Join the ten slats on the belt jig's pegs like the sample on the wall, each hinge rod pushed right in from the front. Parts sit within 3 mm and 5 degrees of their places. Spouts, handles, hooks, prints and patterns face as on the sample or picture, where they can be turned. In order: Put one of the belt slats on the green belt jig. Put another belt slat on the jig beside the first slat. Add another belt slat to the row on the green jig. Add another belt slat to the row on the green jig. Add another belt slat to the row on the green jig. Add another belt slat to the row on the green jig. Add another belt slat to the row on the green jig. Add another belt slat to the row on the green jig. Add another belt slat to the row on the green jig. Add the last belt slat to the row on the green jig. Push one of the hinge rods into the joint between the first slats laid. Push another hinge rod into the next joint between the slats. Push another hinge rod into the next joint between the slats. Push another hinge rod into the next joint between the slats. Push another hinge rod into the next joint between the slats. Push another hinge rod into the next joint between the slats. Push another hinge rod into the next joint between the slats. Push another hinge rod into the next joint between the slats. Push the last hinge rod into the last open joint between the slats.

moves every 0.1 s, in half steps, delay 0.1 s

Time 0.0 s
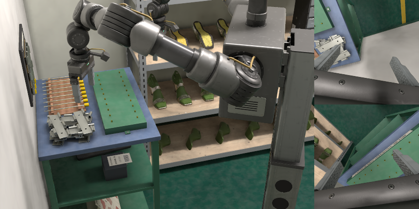C532 R497714699500600500474500403110e546625728 L432689575500600500474500403110e472608528

hold
B499500497
B496500488
B491500475
B487500462
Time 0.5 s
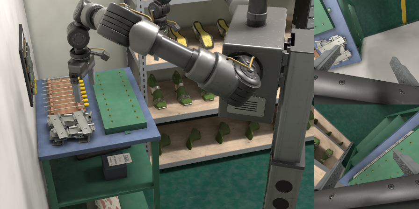C532 R499714700500600500472500404110e549625728 L433690577500600500472500404110e472608529

R507498504 L507496505 B483501451
R507498504 B480501441
R506500501 B477501434
R504500499 L502498500 B475502429
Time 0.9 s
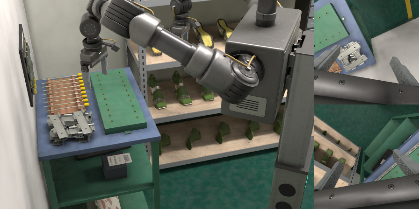C532 R526714710500600500458500409110e576625730 L442689599500600500458500409110e473608543

B472502423
B472502422
B473502424
B473502424
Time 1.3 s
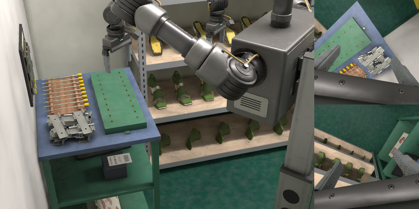C532 R569714717500600500438500421110e620625725 L461689628500600500438500421110e478608566

B474502427
B476502432
B480501442
B482501450
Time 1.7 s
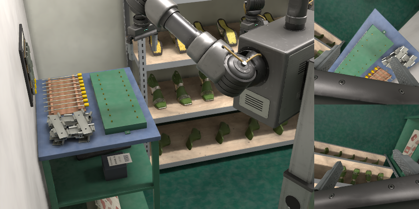C532 R608714714500600500423500436110e661625711 L484689650500600500423500436110e488608587

B486501461
R494500501 L494502499 B490501472
B495500485
R494500501 L495502497 B501500494
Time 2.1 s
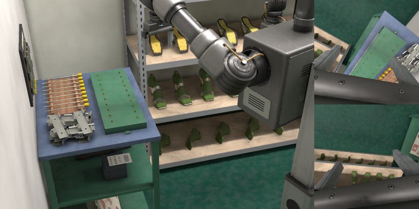C532 R627714710500600500417500445110e684625699 L497689659499600500417499445110e496608597

R494500501 L494502499 B511500496
B524500493
B537500488
B548500484
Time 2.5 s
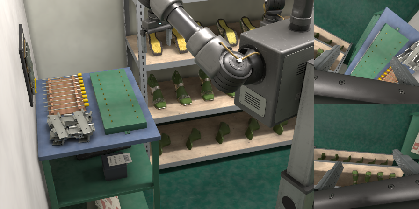C532 R625713714500600501416500445110e682625702 L494688664499600501416500446110e493608602

B556499481
B561499480
B563499481
B562499482
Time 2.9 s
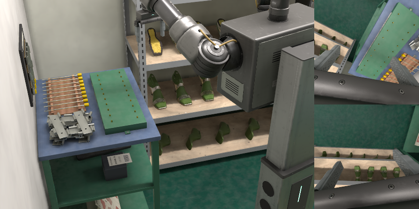C532 R619714738500600500413500450110e675625723 L486689696500600500413500451110e480608635

B557499482
B550499485
B539500489
B527500493
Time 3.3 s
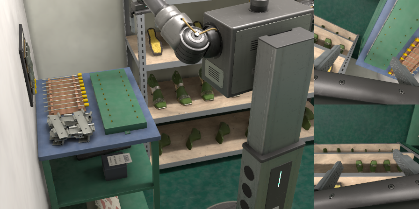C532 R615714757500600499411500454110e671625738 L480690721500600499411500455110e472608659

B514500496
B503500500
B499500507
B500500515
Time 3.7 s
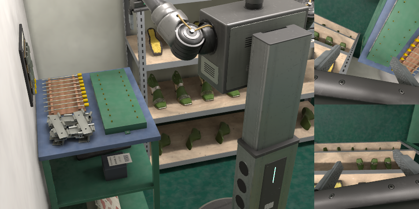C532 R615714758500600500411500455110e670625741 L480689723500600500411500455110e471608662

B501500522
L493504503 B501500527
L494504501 B502500532
R498498498 B502500537
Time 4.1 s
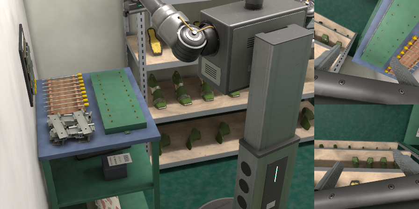C532 R603714761500600500414500448110e659625747 L471689716500600500414500448110e467608654

B502500543
R498498498 B502500549
B502500553
L496502499 B503500557
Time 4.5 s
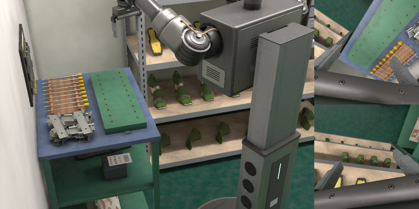C532 R585713762500600500421500438110e645625754 L459689701500600500421500439110e463608642

R498500500 B503500563
B503500567
B503500570
L501498496 B504500574
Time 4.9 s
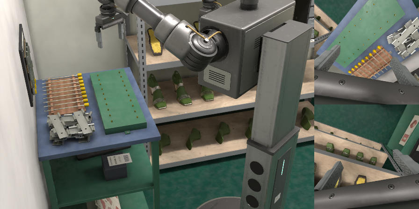C532 R555714759500600500434500425110e617625763 L443689676500600500434500425110e459608619

B504500577
B504500581
R498500500 B504500582
B504500584
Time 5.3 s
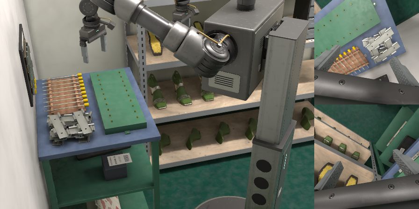C532 R521714749500600500453500412110e581625767 L431689642500600500453500412110e459608591

B504500587
B504500586
B504500586
B504501588
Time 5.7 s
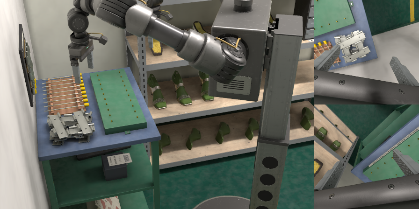C532 R483714726500600500480500402110e531625758 L428689598500600500480500402110e470608553

B504501589
B504501587
B504501585
R502498498 B504501585
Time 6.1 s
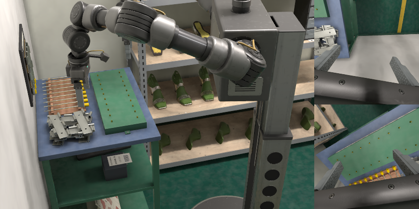C532 R456714696500600500506500400110e494625740 L435689559500600500506500400110e488608526

B504501582
B504501578
B504501575
B503501573
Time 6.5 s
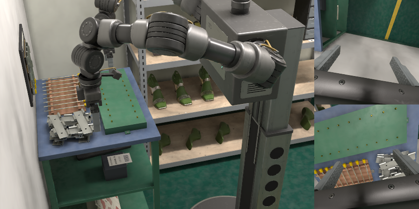C532 R439714664500600500529500404110e466625715 L451689525500600500529500404110e509608506

B503501570
R502500502 B503501566
B503501561
B502501555
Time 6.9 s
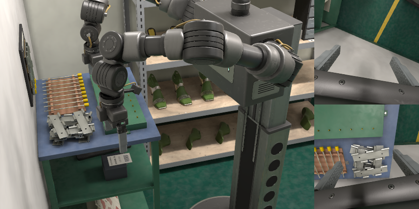C532 R431714638500600500546500411110e450625696 L467689503500600500545500411110e526608496

B502501551
L499498504 B502501547
B502501541
B501501535
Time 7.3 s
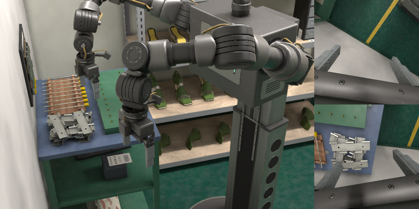C532 R428714616500600500558500419110e438625675 L484689488500600500558500419110e544608489

R500500502 B501501529
L500500502 B501501524
B501501518
R501500504 L497500504 B500500511
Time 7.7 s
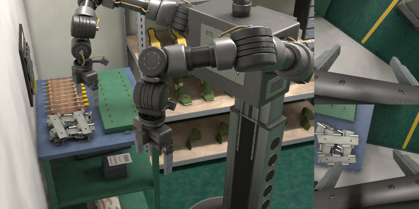C532 R428714602500600500565500424110e432625660 L494689479500600500565500424110e556608485

B500500506
hold
hold
hold
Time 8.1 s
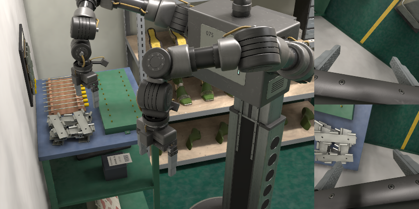C532 R428714601500600500566500425110e431625659 L495689479500600500566500425110e557608485

R500498498 L500500498
hold
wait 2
R500496500 L500496500
R500486500e500486500 L500486500e500486500
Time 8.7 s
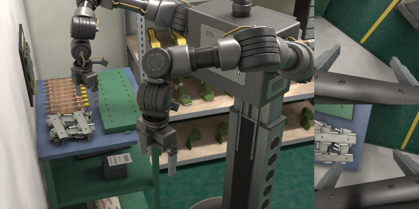C532 R428713601500600500566500425110e431625659 L495689479500600500566500425110e557608486

R500470500e500468500 L500468500e500468500
R502454500e500454500 L502452500e500454500
R502444500e502450502 L502444500e502450502
R502444500e502452502 L502446500e502452502
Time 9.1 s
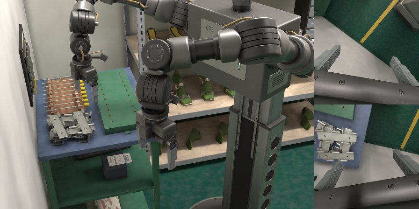C532 R428707601500600500566500425110e432620659 L495682479500600500566500425110e557602486

R500452500e500456500 L500452500e500454502
R500460500e500458500 L500458500e500458500
R498466500e498462500 L500466500e498462498
R500480500e498474498 L500482500e499474496
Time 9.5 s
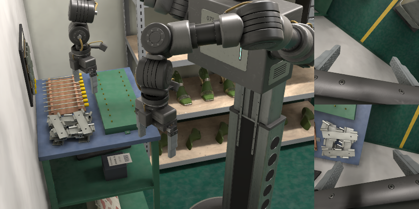C532 R428697601500600500566500425110e432611659 L495673479500600500566500425110e557593486

hold
hold
hold
hold
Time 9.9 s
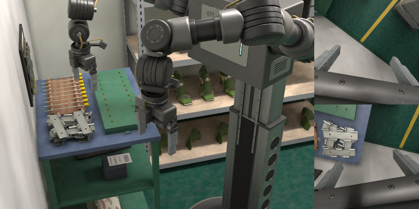C532 R428696601500600500566500425110e431607658 L495671479500600500566500425110e557590486

hold
R500498502500494500462
R495498503500484500500
R488500508500458500500
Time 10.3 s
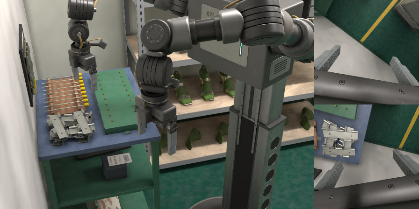C532 R428695601500600500569500428099e432607659 L495671479500600500566500425110e557590486

R480500510500434500500
R473500515500410500500e502494509
R470498516500398500500e504490509
R468500518500390500500e504490511
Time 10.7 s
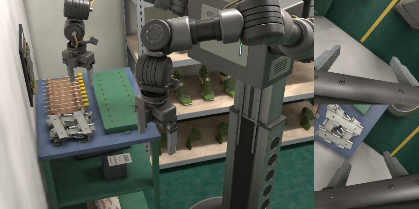C532 R424696603500600500594500467072e432607660 L495671479500600500566500425110e557590486

R468500518500390502500e504492509
R468498518500388502500
R470498518500388500500
R468498518500390500500
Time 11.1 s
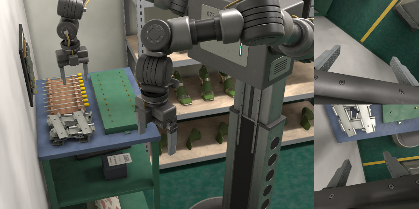C532 R416695607500600500587500550072e433605663 L495671479500600500566500425110e557590486

R468500518500388500500e504490503
R468500518500388502500e501500506
R468500516500388502500e499504504
R468502518500388502500
